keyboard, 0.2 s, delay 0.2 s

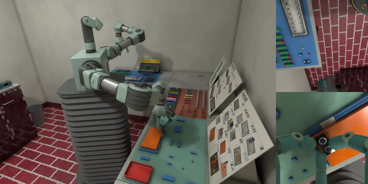R 95 606 808, -1 99 -11, -99 -3 -15, 20, tips 0 -19 132, 18 10 133, -14 6 132. L -191 328 1656, 0 100 0, 4 0 -100, 142, tips 0 82 147, 71 -41 147, -71 -41 147. Base. Camera 1450, -3 42 91, 100 6 0

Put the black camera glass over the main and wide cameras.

R> x4
